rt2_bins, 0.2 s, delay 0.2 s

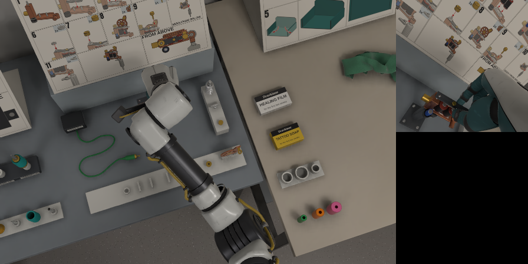R 557 -468 223, 0 0 -100, 85 -53 0, 0, tips 16 37 124, 16 58 126, 7 44 67, -10 42 60, -21 41 54. Base. Camera 200 -209 1327, 19 -22 -96, -75 -66 0

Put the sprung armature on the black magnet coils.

0 128 128 125 128 128 128 255 128 128 128 128 128 128 128 128 128 128 128 128 128 128 128 128 128 128
